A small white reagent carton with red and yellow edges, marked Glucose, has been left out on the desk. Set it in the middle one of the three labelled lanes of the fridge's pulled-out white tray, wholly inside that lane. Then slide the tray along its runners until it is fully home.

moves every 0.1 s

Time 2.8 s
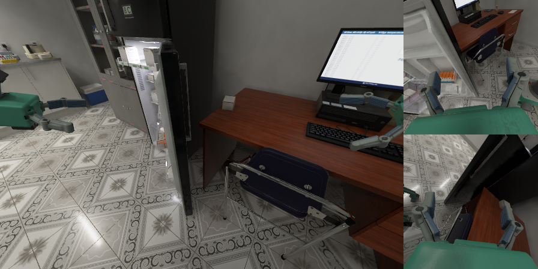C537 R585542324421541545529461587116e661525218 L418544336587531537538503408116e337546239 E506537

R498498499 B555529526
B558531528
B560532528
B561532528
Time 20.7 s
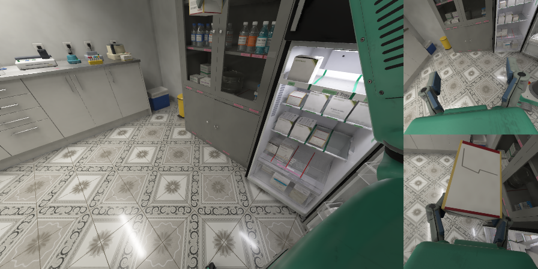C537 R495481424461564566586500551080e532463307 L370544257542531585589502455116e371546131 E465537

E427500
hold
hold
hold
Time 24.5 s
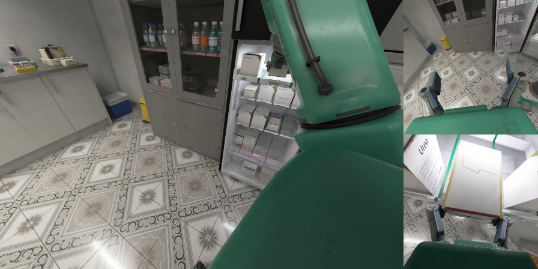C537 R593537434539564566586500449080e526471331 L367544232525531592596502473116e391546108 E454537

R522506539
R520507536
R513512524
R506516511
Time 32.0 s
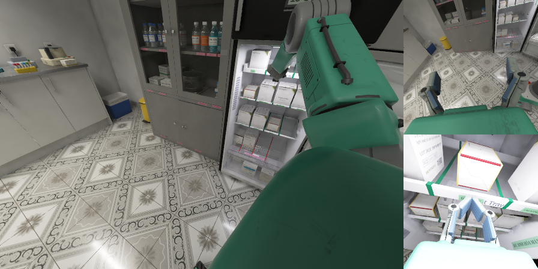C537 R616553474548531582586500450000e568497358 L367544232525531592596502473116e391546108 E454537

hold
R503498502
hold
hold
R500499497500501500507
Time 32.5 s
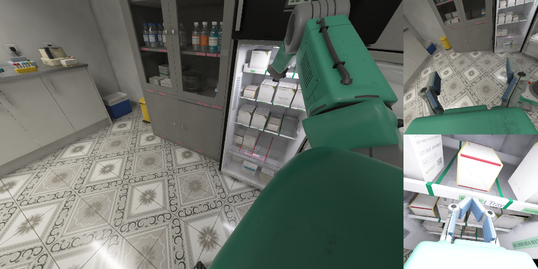C537 R616553474548531582586500450000e568498358 L367544232525531592596502473116e391546108 E454537

R496499491500501500510
R488499479500500500515
R481498467500500500540e499471482
R476497458499500501540e493467479
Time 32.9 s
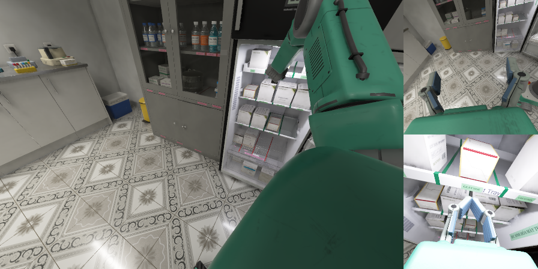C537 R609554464548531582586500449000e567490353 L367543231525531592596503473116e391546108 E454537

R473496454497500501540e488466477
R472496452495500502540e486467475
R473496453494501503540e483469474
R476497456494501504540e482473475
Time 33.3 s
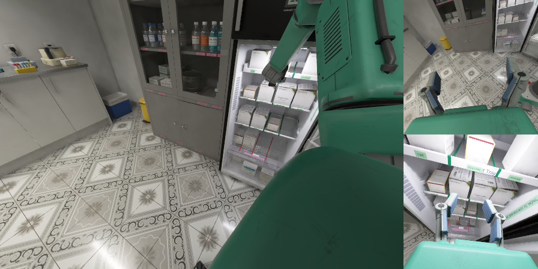C537 R598553445547538579586500449061e563476342 L367544232525531592596502473116e391546108 E454537

R479497462495500503540e483478478
R485498472496500502540
R491498482497501502533
R497499491
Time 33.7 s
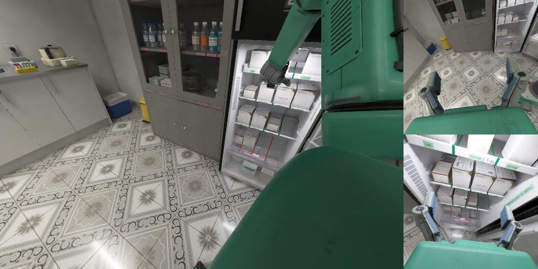C537 R592552435546544577586500449116e558468335 L367544232525531592596502473116e391546108 E454537

R500499497
hold
hold
hold
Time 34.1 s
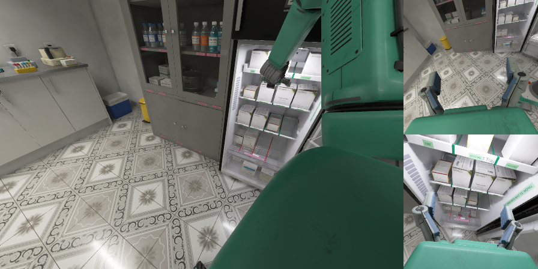C537 R592552435546544577586500449116e558468335 L367544232525531592596502473116e391546108 E454537

hold
hold
hold
hold
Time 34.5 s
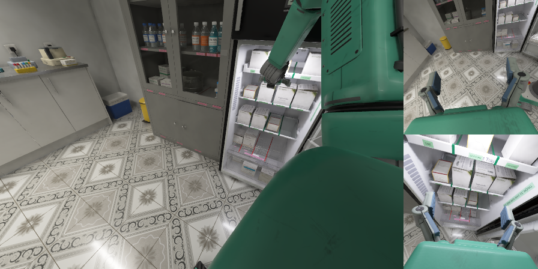C537 R592552435546544577586500449116e558468335 L367544232525531592596502473116e391546108 E454537

done
